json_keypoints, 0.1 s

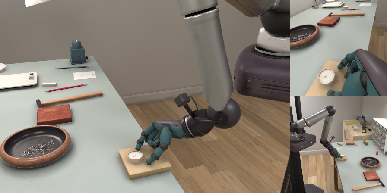R 331 308 32, 43 53 -73, 77 -64 0, 34, tips 15 13 124, 15 82 125, 6 44 74, -10 40 66, -22 39 60. Camera 55 882 481, 39 -82 -41, -90 -43 0
{"arm": {"points": [278.4, 244.6, 119.2, 309.7, 325.0, 31.6, 351.5, 290.5, 31.6], "thumb": [15.0, 13.5, 123.8], "index": [15.2, 81.6, 125.3], "middle": [6.4, 43.8, 74.2], "ring": [-9.5, 40.5, 65.9], "little": [-21.7, 38.8, 59.9]}}

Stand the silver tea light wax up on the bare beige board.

{"arm": {"points": [287.7, 255.4, 125.4, 313.2, 334.1, 33.4, 360.1, 295.4, 33.3], "thumb": [14.0, 7.9, 123.7], "index": [15.2, 81.3, 125.3], "middle": [6.3, 43.0, 73.7], "ring": [-9.5, 40.5, 66.0], "little": [-21.5, 39.2, 59.5]}}
